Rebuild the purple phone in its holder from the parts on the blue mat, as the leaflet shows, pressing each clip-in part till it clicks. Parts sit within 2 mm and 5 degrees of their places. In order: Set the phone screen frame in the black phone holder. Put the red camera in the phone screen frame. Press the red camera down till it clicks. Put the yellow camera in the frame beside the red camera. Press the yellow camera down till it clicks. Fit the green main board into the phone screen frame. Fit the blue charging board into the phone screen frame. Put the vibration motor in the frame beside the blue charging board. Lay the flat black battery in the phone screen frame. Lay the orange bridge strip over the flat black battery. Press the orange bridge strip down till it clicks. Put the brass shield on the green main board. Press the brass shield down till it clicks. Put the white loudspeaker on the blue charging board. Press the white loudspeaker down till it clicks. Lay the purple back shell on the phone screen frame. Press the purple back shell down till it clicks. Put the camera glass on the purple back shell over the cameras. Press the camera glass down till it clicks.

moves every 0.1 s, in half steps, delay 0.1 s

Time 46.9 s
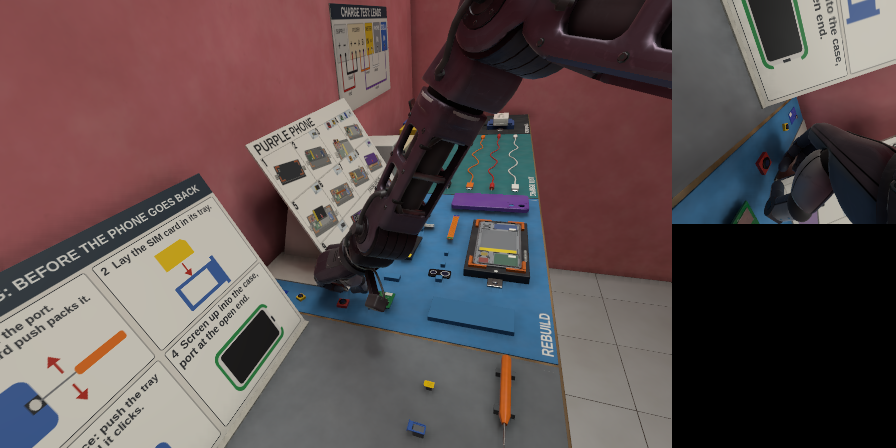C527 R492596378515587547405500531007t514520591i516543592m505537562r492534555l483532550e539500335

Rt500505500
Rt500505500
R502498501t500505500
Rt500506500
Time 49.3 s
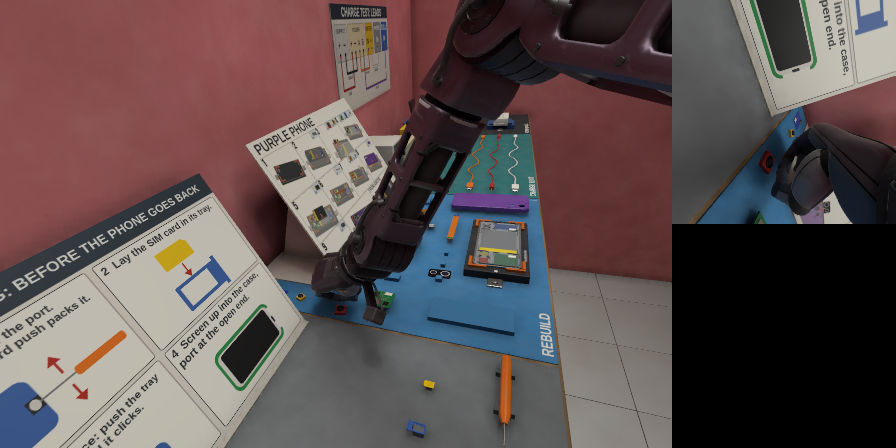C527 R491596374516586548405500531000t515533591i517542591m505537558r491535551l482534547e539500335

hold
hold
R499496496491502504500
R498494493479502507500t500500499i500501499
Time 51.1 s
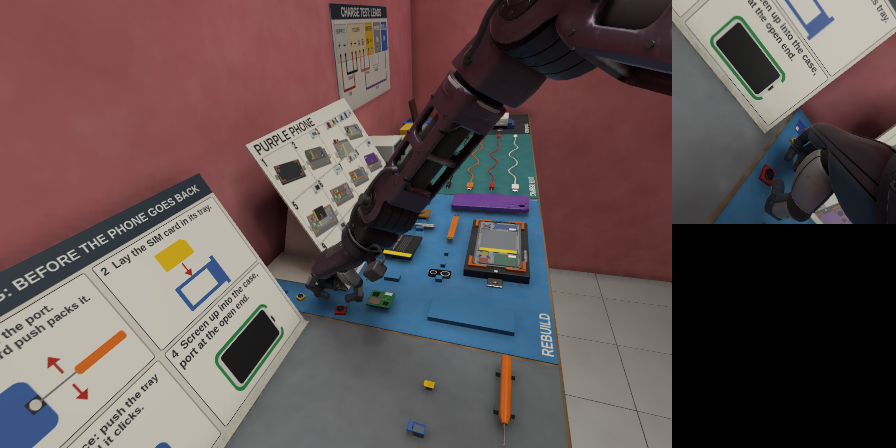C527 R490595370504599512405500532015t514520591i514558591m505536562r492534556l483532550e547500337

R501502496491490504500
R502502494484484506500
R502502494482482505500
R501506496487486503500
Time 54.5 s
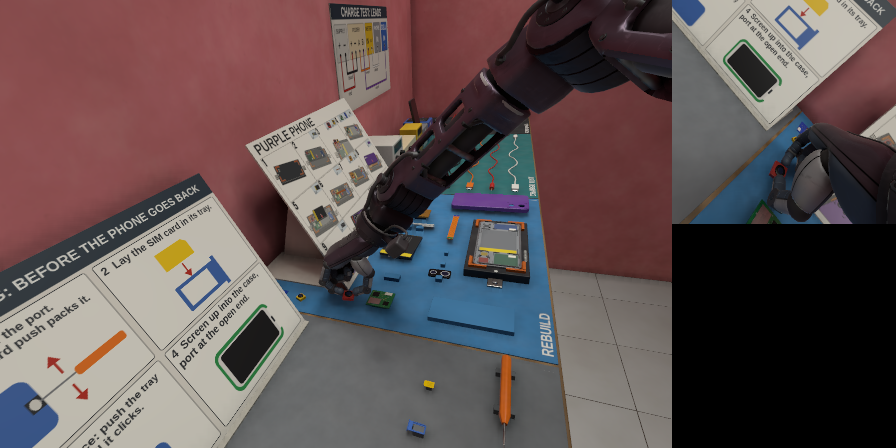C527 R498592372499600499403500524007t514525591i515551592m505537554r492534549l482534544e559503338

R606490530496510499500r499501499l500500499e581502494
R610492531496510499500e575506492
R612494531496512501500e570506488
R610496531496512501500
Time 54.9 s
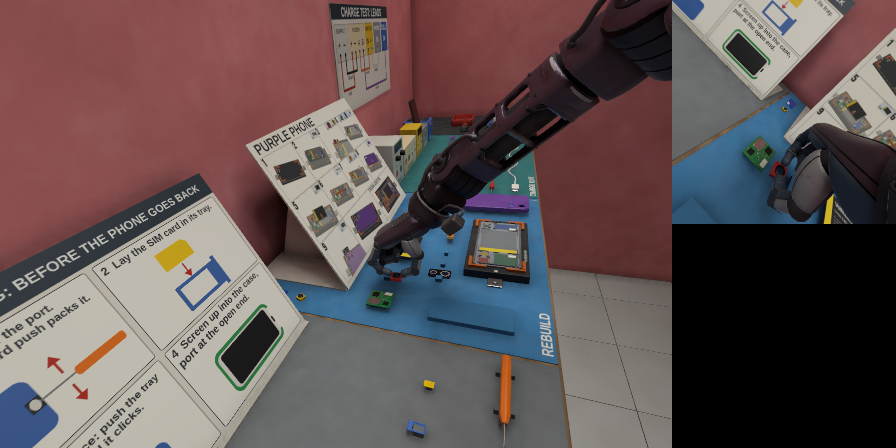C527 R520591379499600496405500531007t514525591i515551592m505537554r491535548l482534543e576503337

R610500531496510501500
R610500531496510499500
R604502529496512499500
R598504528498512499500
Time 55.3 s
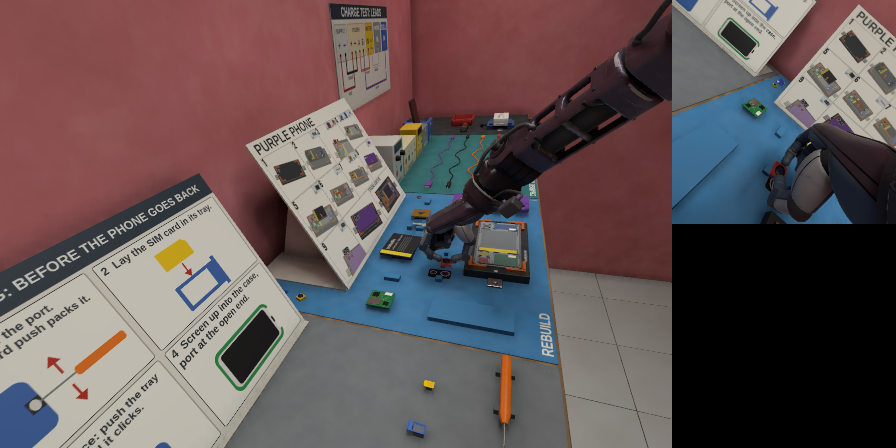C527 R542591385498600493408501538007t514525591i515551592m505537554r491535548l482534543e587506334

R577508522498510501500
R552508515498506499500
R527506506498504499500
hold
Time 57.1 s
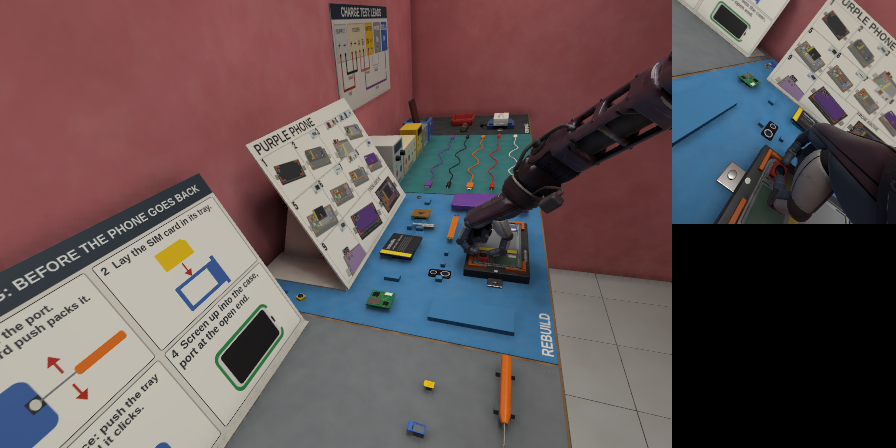C527 R555594389498600493409501542007t514525591i515551592m505537554r491535548l482534543e591511332

hold
R499502498
hold
hold
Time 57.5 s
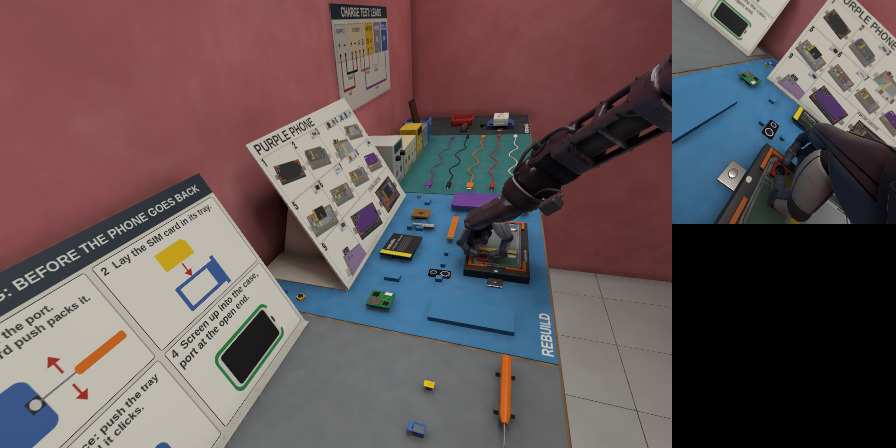C527 R555594389498600494409501542007t514525591i515551592m505537554r491535548l482534543e591511332

Rt500502499i500498499
Rt500500501i500499500
Rt500498500i500502500
Rt500496500i500504500
hold
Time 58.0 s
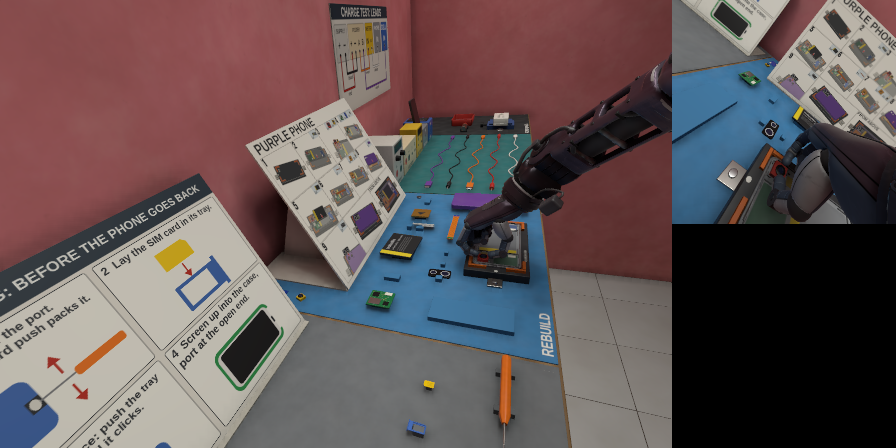C527 R555594389498600493409501542008t514524591i515551591m505537554r491535548l482534543e591511332

Rt500499500i500504500m500500501r500500501l500500501
Rt500501500i499502500m500499504l500500502
Rm500500505r500499505l500499502
R499492498m500500505l500499505
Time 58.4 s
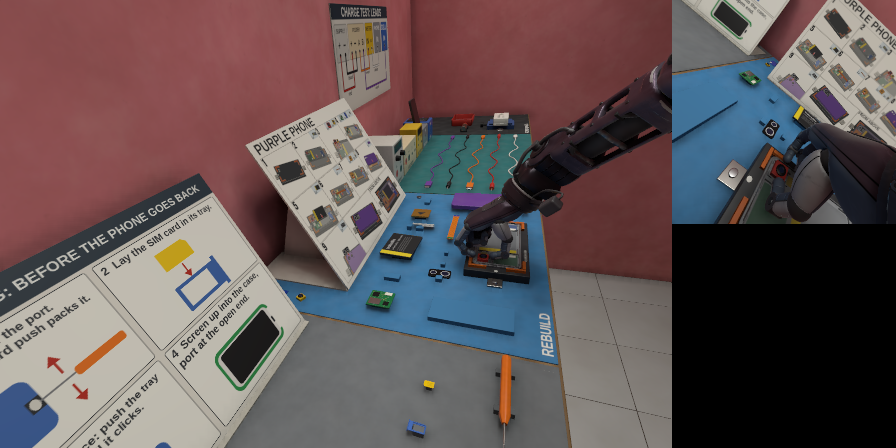C527 R555595389498600493409501542012t514522591i515556591m505537557r491535549l482534545e591511332

R499482498m500500504
R499480498r500500503
R499486498m500500502
Rm500500501
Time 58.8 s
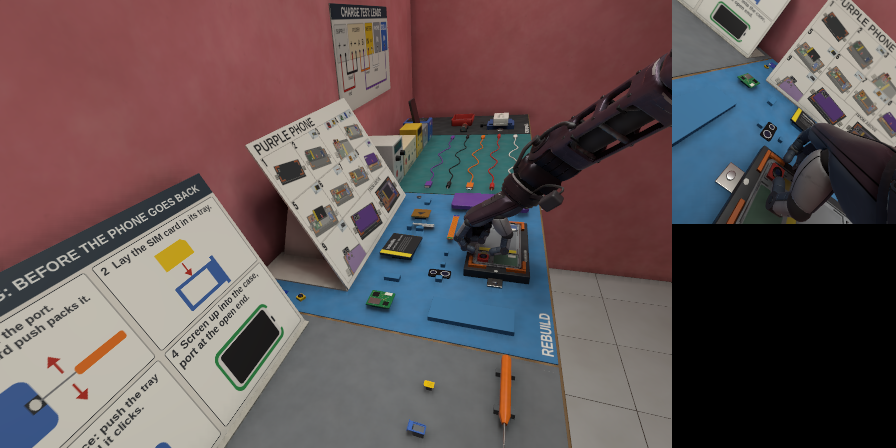C527 R555592389498600493409501542012t514522591i514556591m505537561r491534553l482533549e591509332

Rr500500501l501500501
hold
Rt500505500i500495500
R499500496502498499500
hold
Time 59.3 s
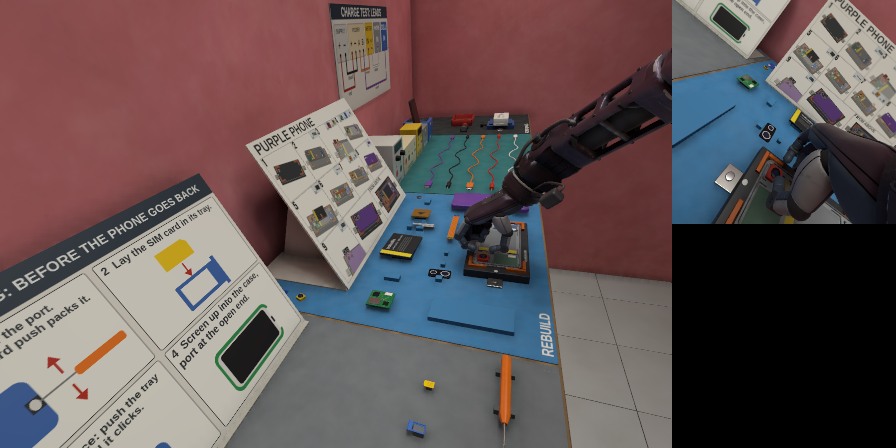C527 R555592389498600494409501542008t514524591i515554592m505537562r492534555l482533550e591509332

R497498497504500499500i500495500
R496498499506500500500t500501500i500495500
R499500498507500498500t500501500i501495500
R499500498505500497500t500497500i501495500
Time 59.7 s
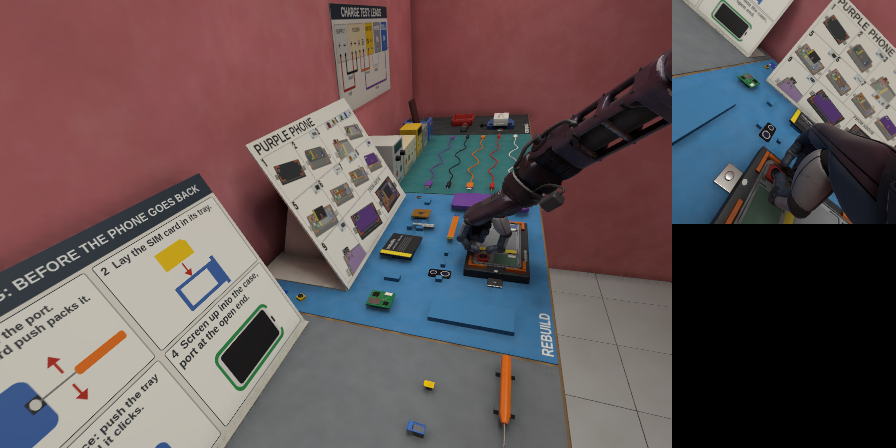C527 R554592389499600497409501542002t514528591i515548592m505537562r492534555l482533550e592508332

R499500498504500499500i501495500
R499500498504500499500t500502499i500498499
R499502498t501512495i501492494m500500498r500500498l500500499
R499506498t500505500i500498500m500500501r500499500l500499500
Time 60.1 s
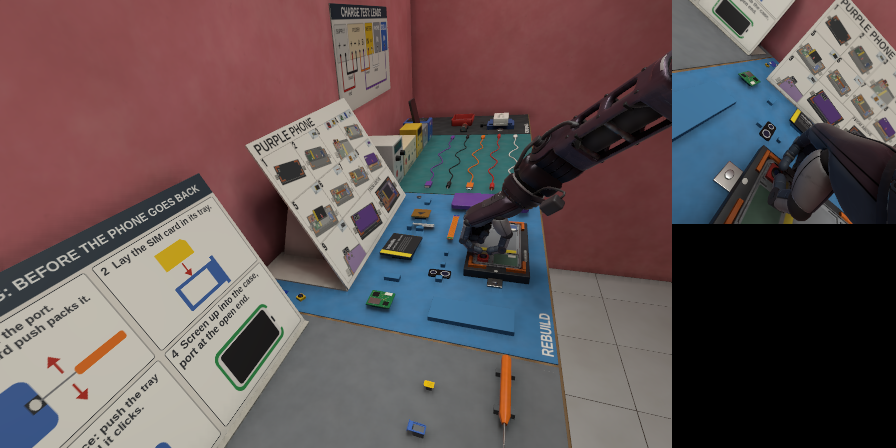C527 R554592389500600500409500542000t514529590i517542590m505537562r492534555l482533550e592508331

R499512498t500503501i499500501m500500501r500500501
R497516497t500502502r500500501
R499518496t500504501
R499524498
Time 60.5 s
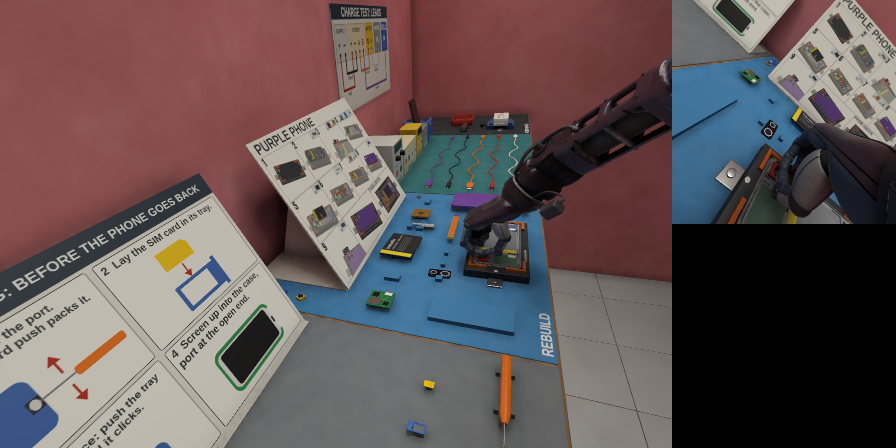C527 R555594389500600500409500542000t514532590i516542590m505537563r492534555l482532550e592510332

R496526499
R496528501
R496530501
R496526501t502505498i501496499m500500499r500500499
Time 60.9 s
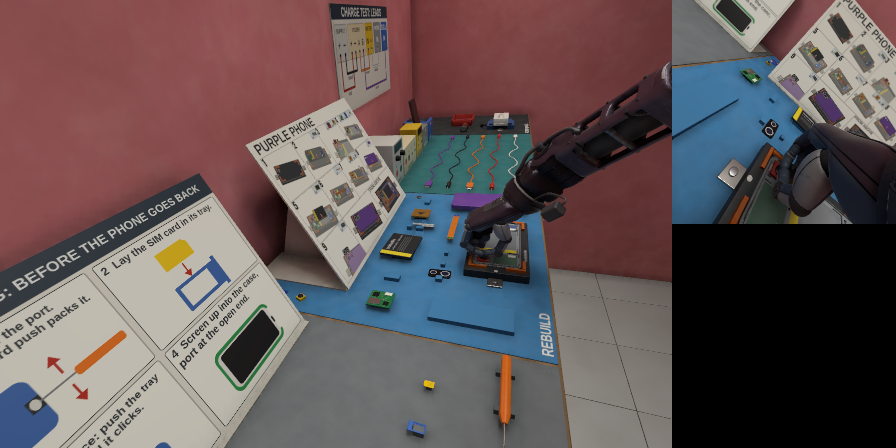C527 R555594389500600500409500542000t514533589i516543589m505537563r492534555l482532550e592511332

R496512499t503513493i502489493m500500497r500500497l500500498
R496498499t505520487i504482487l501500498
R497486497m500500497
R499480498t504520487m500500497r500500498l501501498
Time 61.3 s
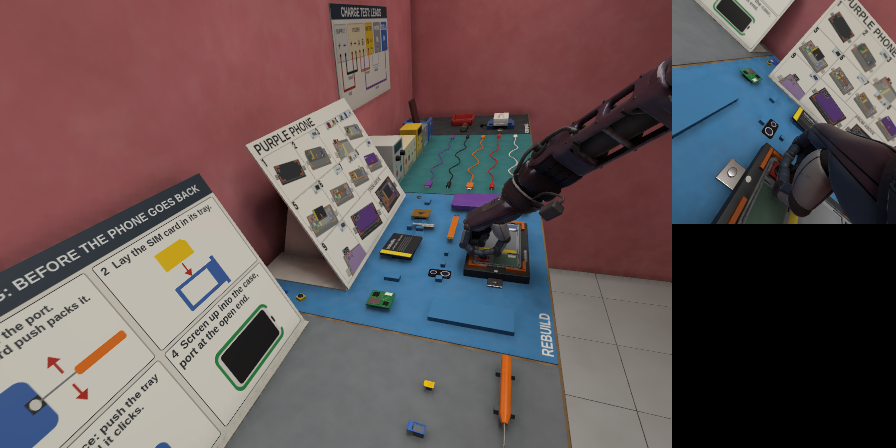C527 R554594389500600500409500542000t514534589i517542589m506537560r492534553l482532548e592510332

R499482496t505521485i505481485r500500498l501500498
Rt505522484i505481483m500500497r500500498l500500498
Ri505480483r500500498l500500498
Rt505523483i505480482m500500497r500500498l500500498
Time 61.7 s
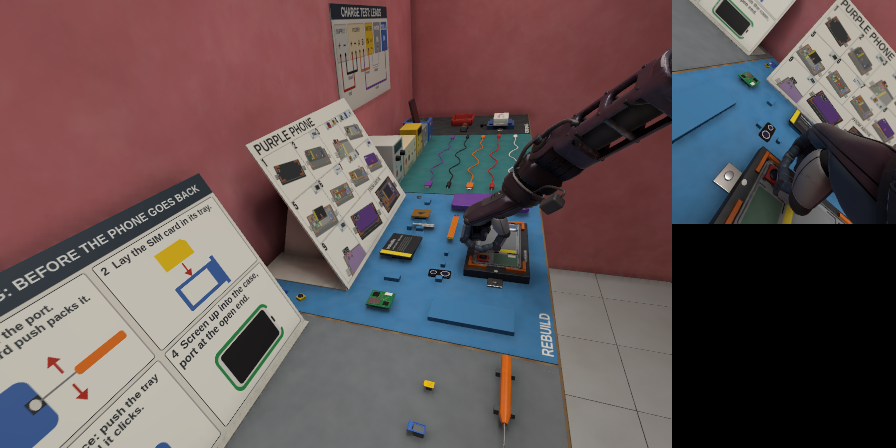C527 R554592389500600500409500542000t514535590i516542591m506537556r492534550l482533545e592507331

Rr500500498
Rt504519486i504483486m500500498r500501498l500501499
Rt503515490i503487490m500500498r500501498l500501498
Rt502510493i502491493m500500498r500501498
Rt502508495i502494495m500500498r500501498l500501498
R499498498t501504497i501497497m500500498r500501498
Rt501501499i501500499m500501498
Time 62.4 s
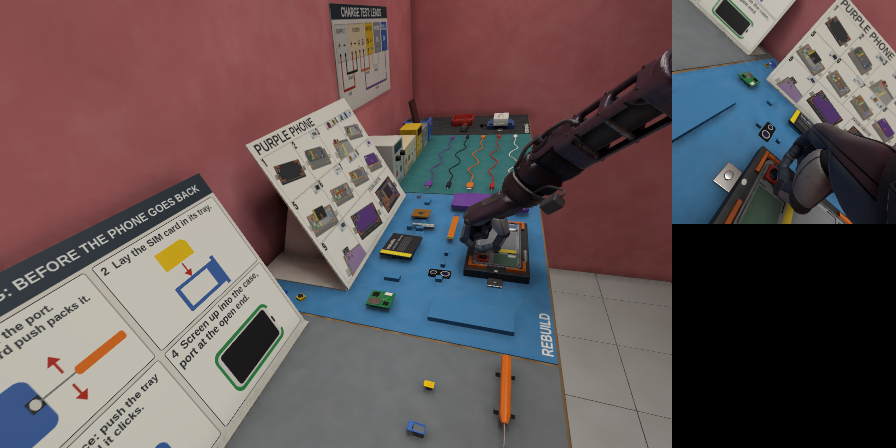C527 R554592389500600500409500542000t514535590i516542591m506537552r492535546l482534542e592507331

R493496494t501500499i501501500m500501500r499501500
R477488487502504499500t501496500i500505501m500500503r500499501l500500502
R454480479504508499500t500489501i498511501m500499507r500499505l501499506
R429480465505510497500t500486501i498514500m500499510r500498508
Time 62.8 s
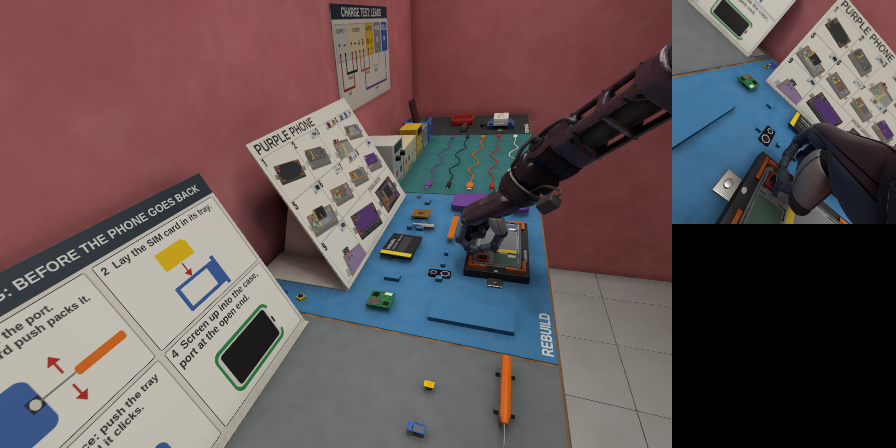C527 R550590387501600501410500544000t514531590i517548592m506537554r492535548l482534544e591503331

R410484458505512497500t500490500l500499503
R399490453507514496500i499505500l500500501
R397494452507514496500t500499500r500500502l500500501
R397496452507514496500
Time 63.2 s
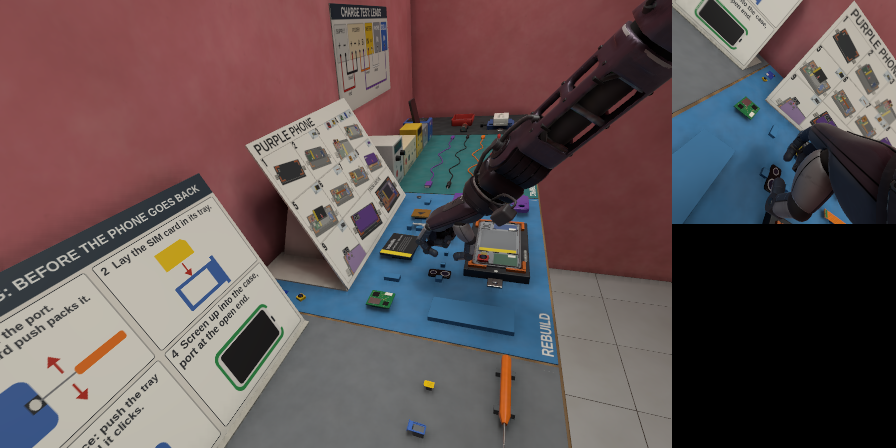C527 R534588380503600505414500551014t514521590i515558592m506537562r492533554l482533548e584496333

R396496454507514498500t500501500i500499500l500500501
R395496454507516498500l500500501
R396498456507516496500l500500501
R395500458505514495500t500501500
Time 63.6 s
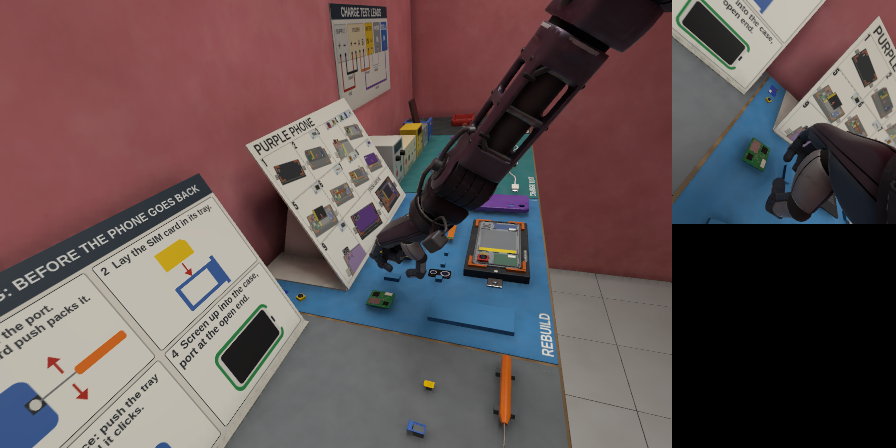C527 R511587370507599509421500561013t514522590i515557592m506537562r492533555l482533549e561489335

R395502460505514495500e397504496
R393502466505514495500e406516494
R396504479507514496500
R403508512507514496500
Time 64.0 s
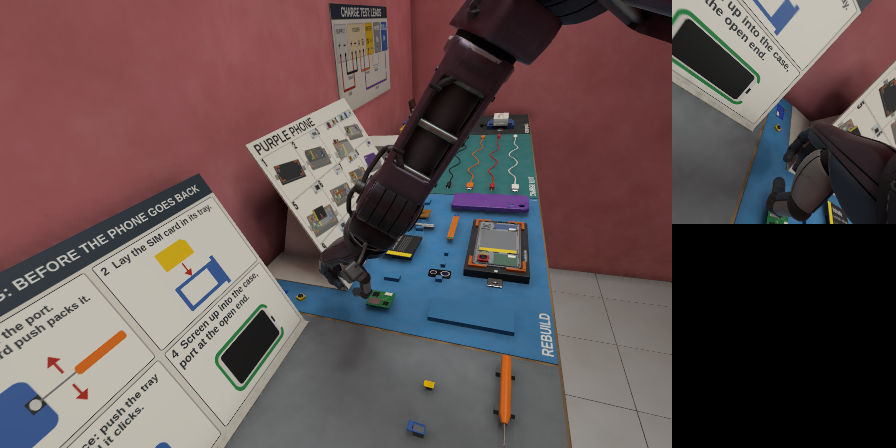C527 R490588364512598513427500569012t514522590i515557592m506537562r492533555l482533549e543491334

R419514544505512497500
R435526563503510497500
R450532567
R463528558502502501500
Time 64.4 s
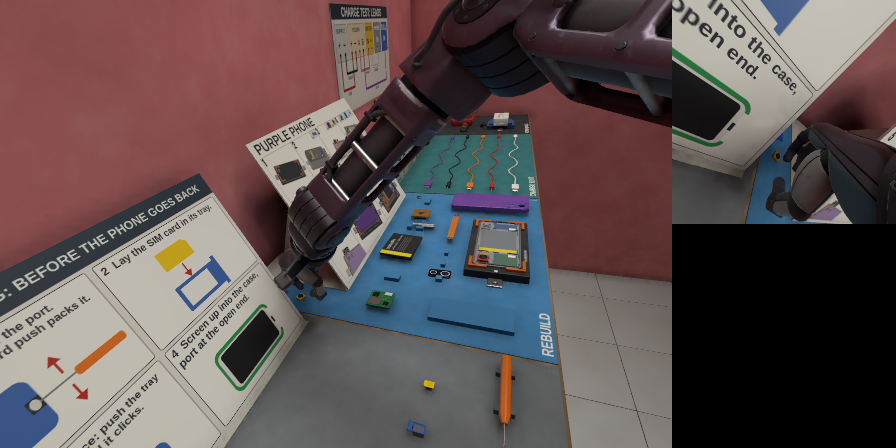C527 R477592373516598513432501574012t514522590i515557592m506537562r492533555l482533549e536502335

R476518541
R488506520
R496500505
hold
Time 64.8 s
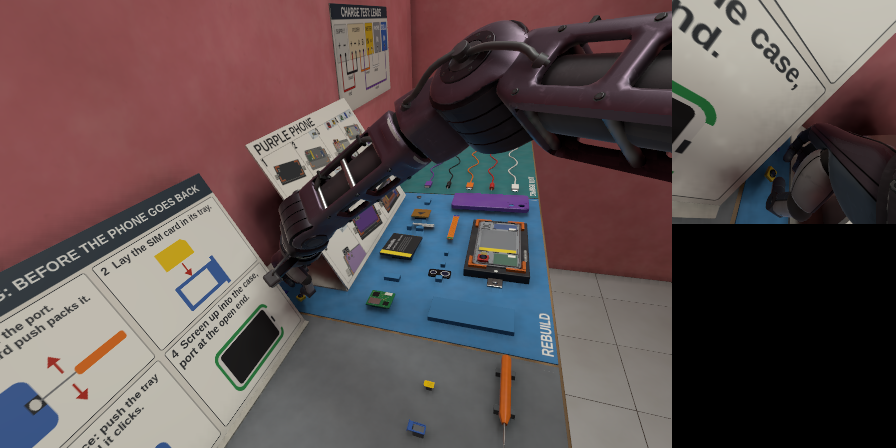C527 R473596380516598514433501574012t514522590i515557592m506537562r492533555l482533549e534514335

hold
hold
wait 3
R502510499
R504520499500502500500
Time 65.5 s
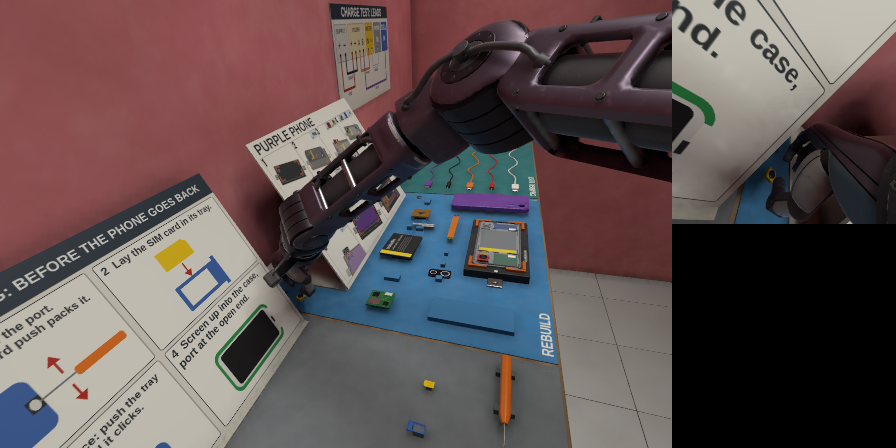C527 R473596381516598514433500574012t514522590i515557592m506537562r492533555l482533549e534514335

R504522499
R502514499
R501508498
hold
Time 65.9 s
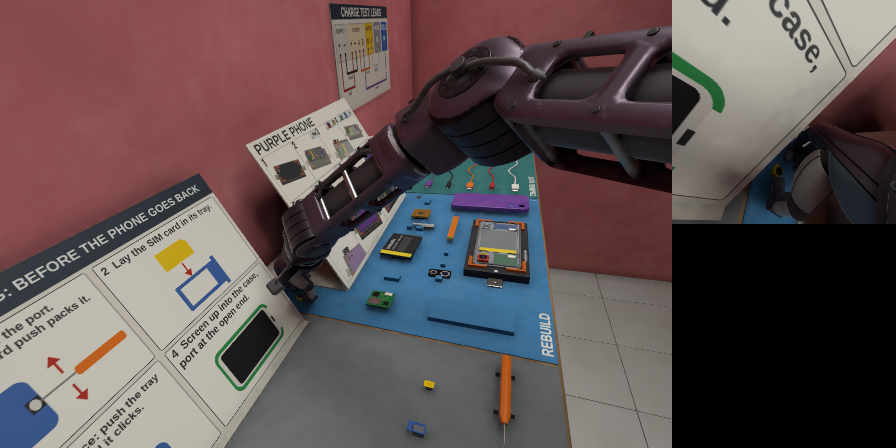C527 R473600381516598514433500574012t514522590i515557592m506537562r492533555l482533549e533518335

hold
hold
Rt500504500i500495500l500499501
hold
Ri500495500
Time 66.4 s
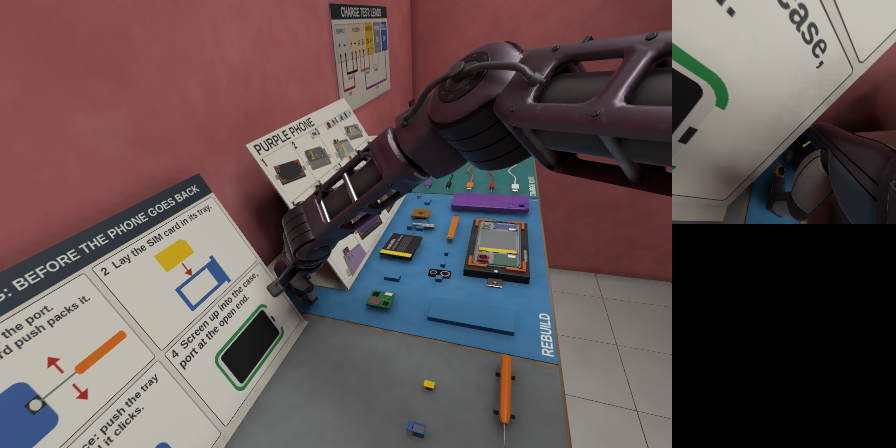C527 R473600381516598514433500574009t514524591i515555592m506537562r492533555l482533550e533518335

Rt501502500i501495500
Ri501495500
Rt500497500i501495500
Rt500498500i500499500
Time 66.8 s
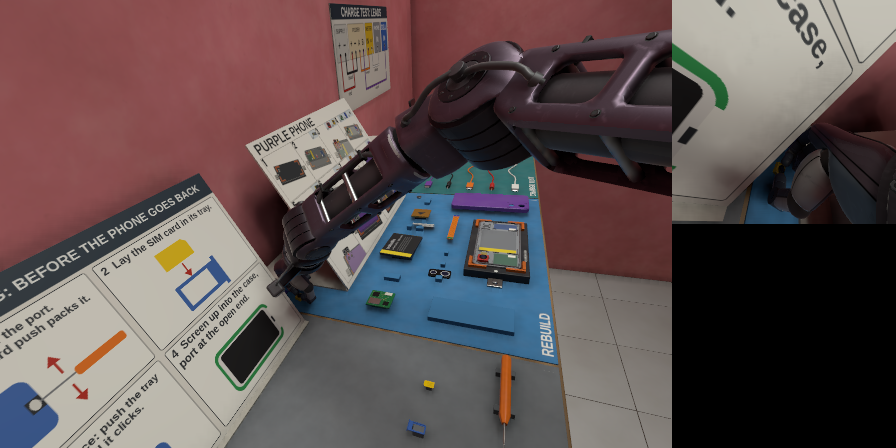C527 R473600381516598514433500574004t515526591i515550592m506537562r492533555l482532550e533518335

Rt500502498i500498498l501501499
Rt500506498i500496497m500500497r500500498l501500498
hold
R500498494496500505500r500500497l500500498
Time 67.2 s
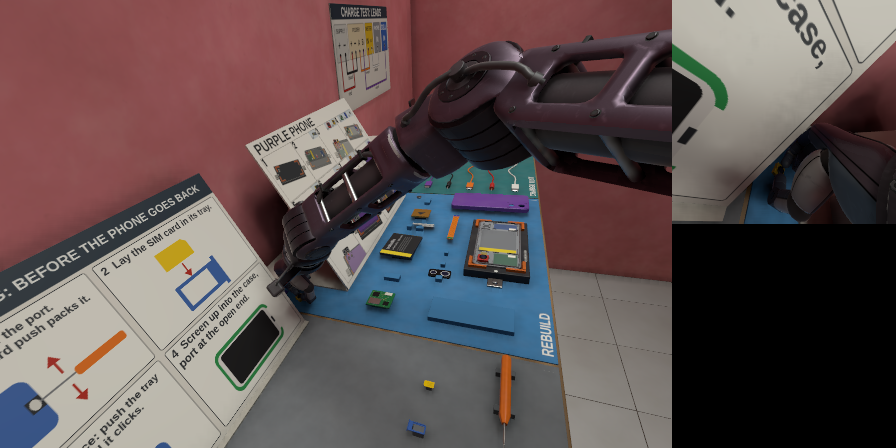C527 R473600381516598514433500574004t515526590i515548591m506537561r492533555l482533549e533518335

R496498486490500514500m500500497l500500498
R493500479484500520500r500500498
R494500478479498523500m500500497r500500498l501500498
R495496480482498518500
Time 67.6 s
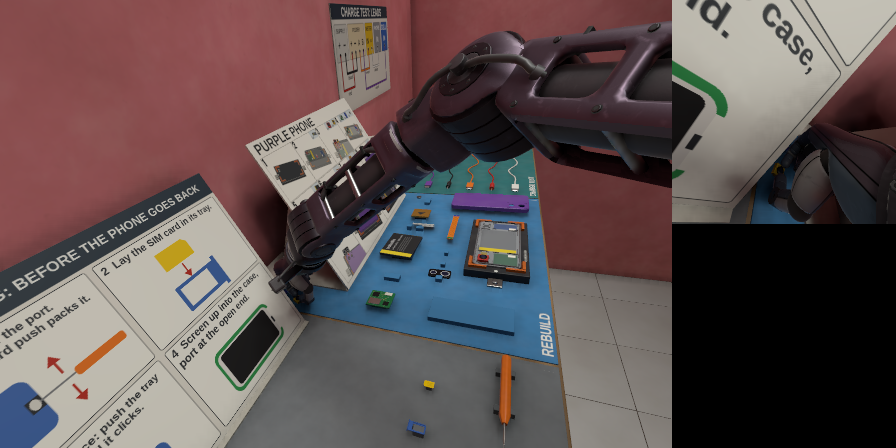C527 R472600378506600506433499574003t514526590i515548591m506537557r492533552l482533547e534515335

R497490489
R500482494i501496498m500501498r500501498l500501499
R501472496
R501474496
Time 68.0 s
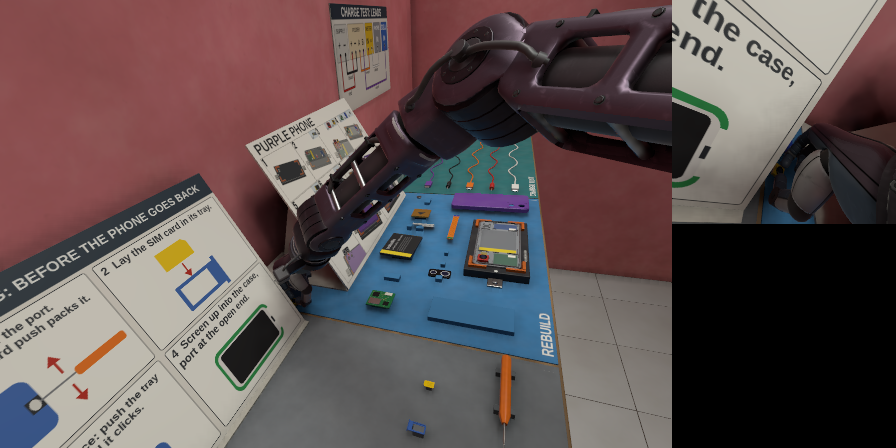C527 R471598376500600500433500574004t514526590i515548591m506537555r492534550l482533545e534511335

hold
Rt501504498r499501499l500501499
hold
hold
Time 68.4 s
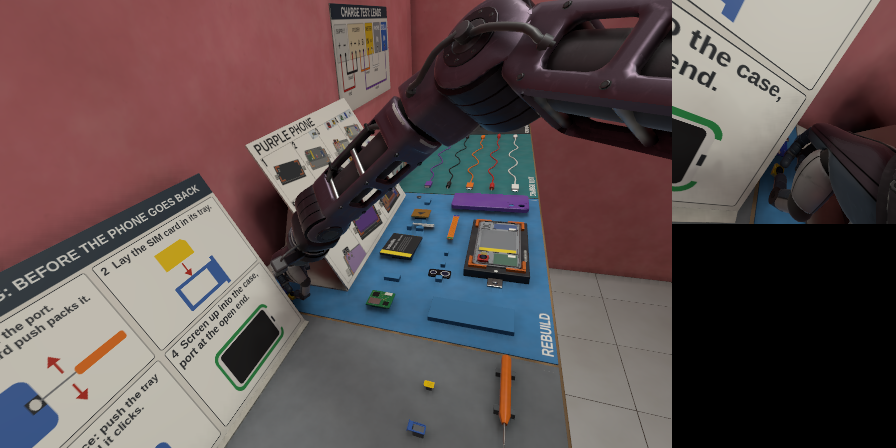C527 R471595376500600500433500574004t514526590i516548591m506538554r492534549l482534545e534510335

R518486480
R536472462
R560460448500496500500
R583458449500492500500
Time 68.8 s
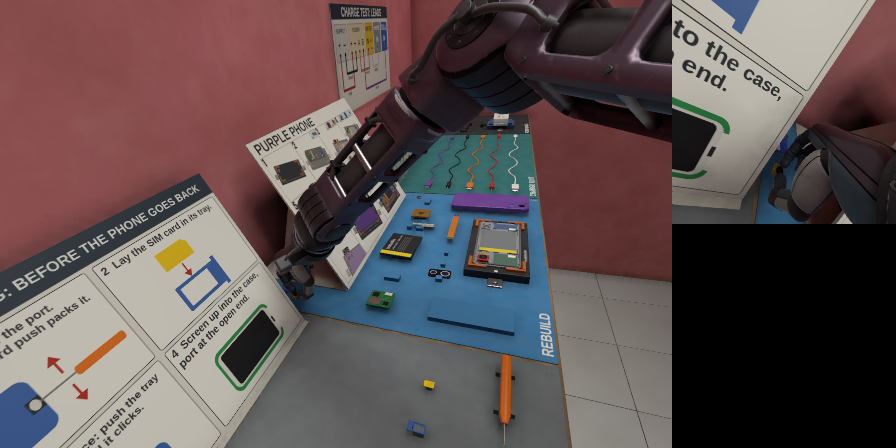C527 R475592372500600501432500574004t514526590i516548591m506538554r491535548l482535544e537499335

R603470475500490500500
R614484509498488499500
R617496535498486499500
R616498545498484499500
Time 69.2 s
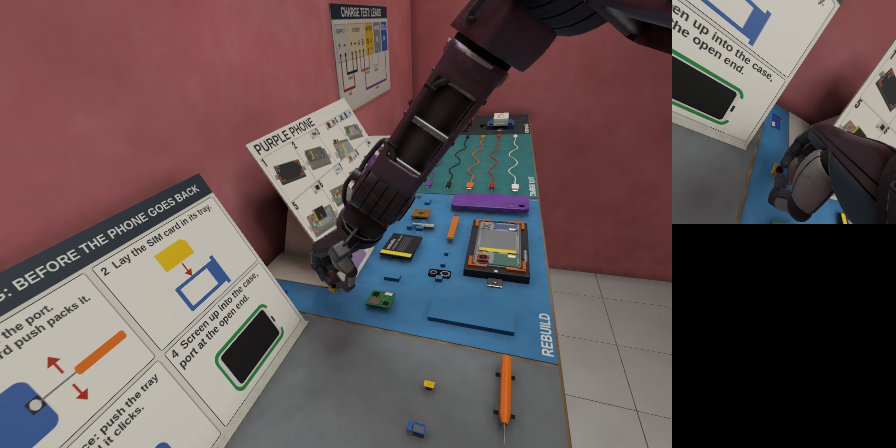C527 R492586369499600501428499569004t514526590i516548591m506538554r491535548l482535544e549491335

R614500546500484500500
R613500548501486498500
R613502548501486498500
R611502548501486498500
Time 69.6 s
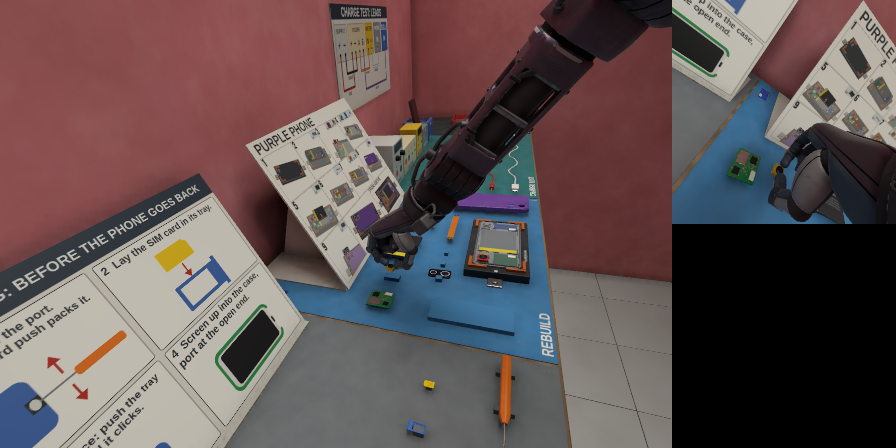C527 R516586379499600500421499561004t514526590i516548591m506538554r491535548l482535544e568493336

R609504547500486500500
R610508545500486500500
R607512540501486498500
R600516534501486498500
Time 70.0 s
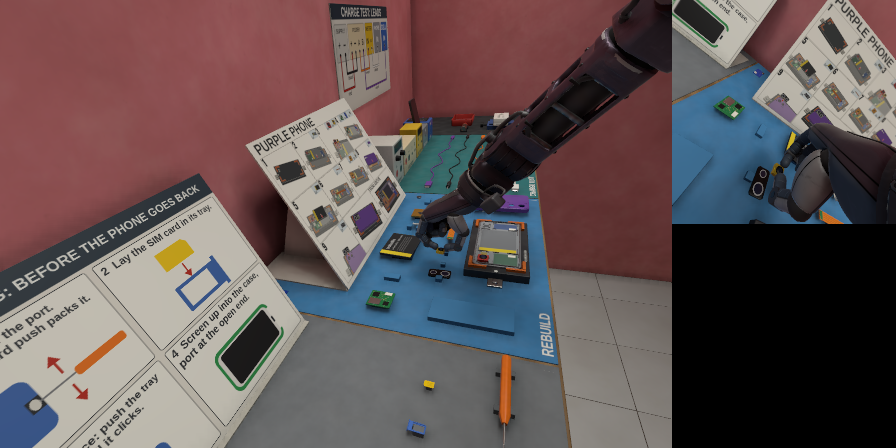C527 R541588390499600500414499551004t514526590i516548591m506538554r491535548l482535544e584501334

R581520521501488498500
R558524508500492500500
R529516500
hold
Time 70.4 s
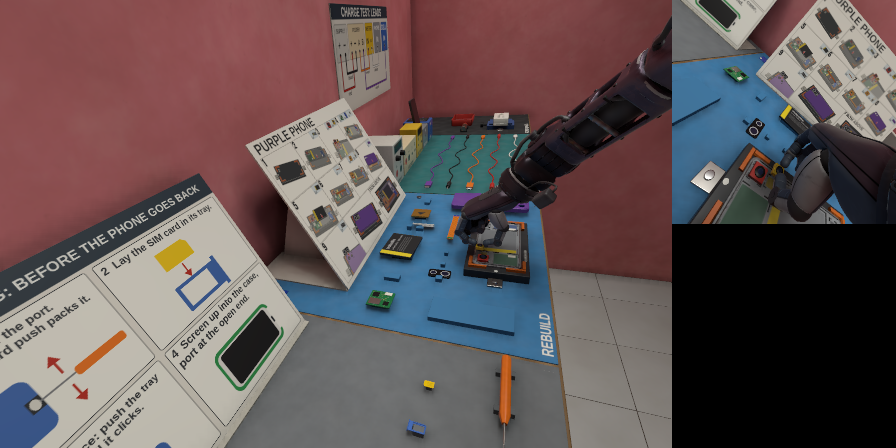C527 R556593394499600500411499545004t514526590i516548591m506538554r491535548l482535544e588509333

R499498498501500498500
hold
hold
hold
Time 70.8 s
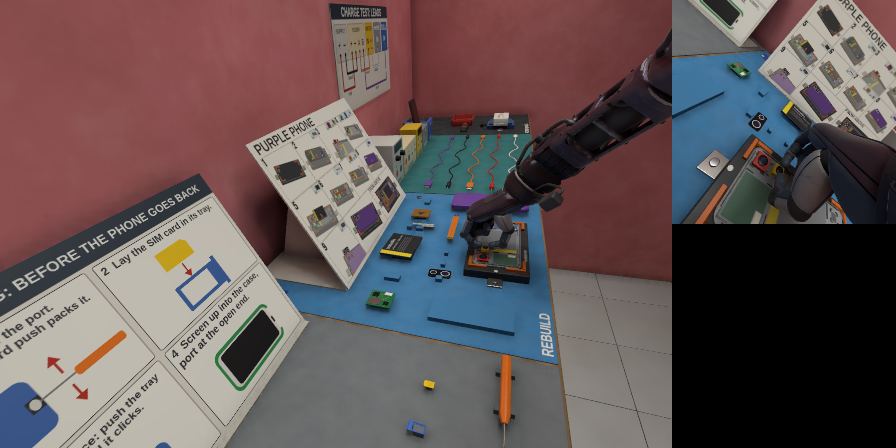C527 R557593394500600500411500545004t514526590i516548591m506538554r491535548l482535544e588509333

hold
R497498497
hold
R497498497
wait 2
R497502497500498500500
R496508499500496500500
R496510499
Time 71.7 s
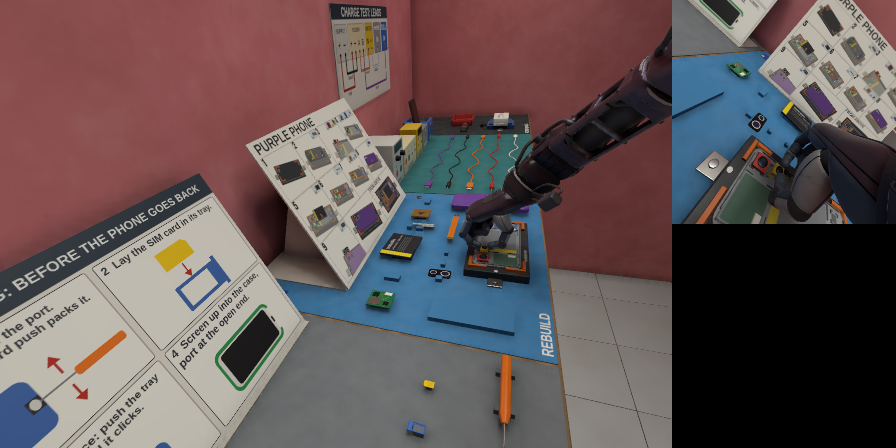C527 R556593394500600500410500544004t514526590i516548591m506538554r491535548l482535544e587510334

R499508498
hold
hold
hold
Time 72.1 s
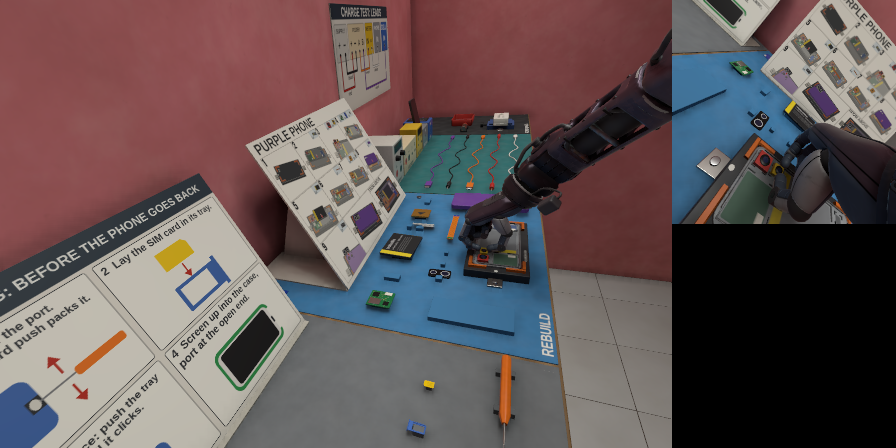C527 R556594394500600500410500543004t514526590i516548591m506538554r491535548l482535544e587511334

Rt501502499i500498499
Rt500500501i500499500
Rt500498500i500502500
Rt500496500i500504500
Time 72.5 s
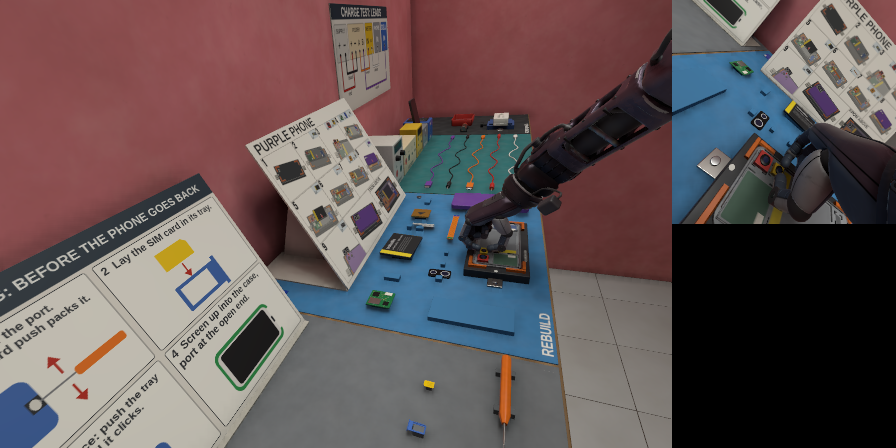C527 R556595394500600500410500543004t515526590i516548591m506538554r491535548l482535544e587511334

hold
hold
Rt500502500i499503500m500499503r500500502l500499502
Rm500500505r500498503
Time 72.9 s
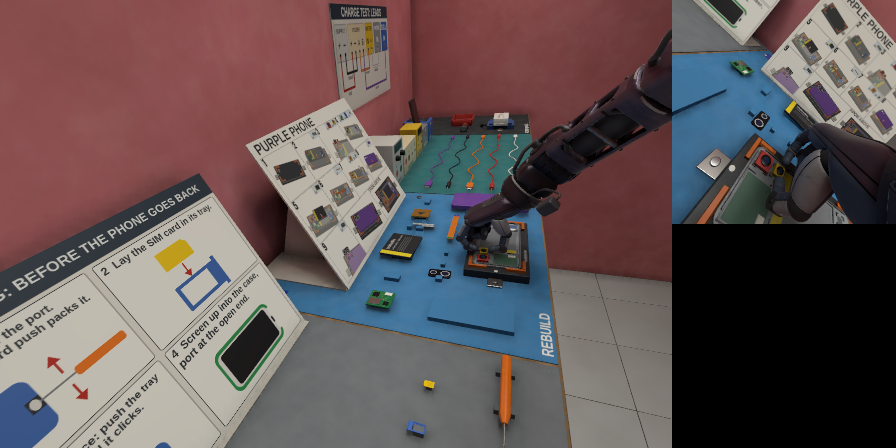C527 R556595394500600500410500543010t514522590i516551591m506538554r491535548l482535544e587511334

R501492498r500499505
R499482498m499500505l501498503
R499480498r500501503
Rr500500502
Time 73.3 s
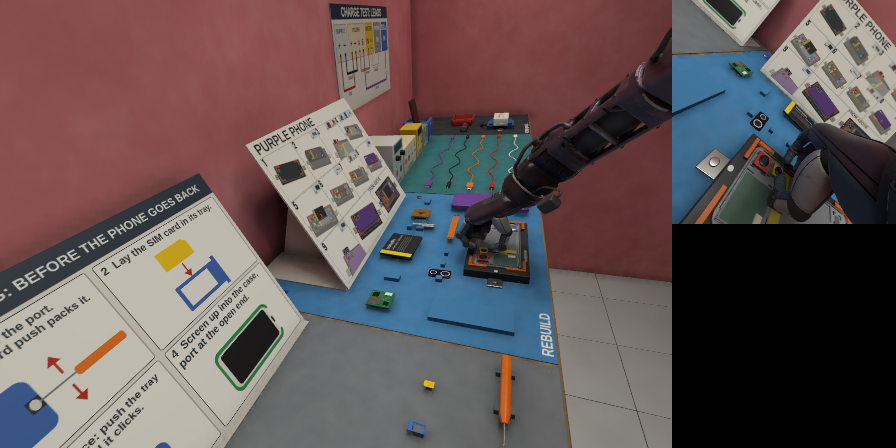C527 R556593394500600500410500543008t514525590i515554591m506537559r491533553l482533547e587510334

Rm500500501l500500501
Rm500500501r500500501l500500501
hold
R499496498l500500501
R499486498
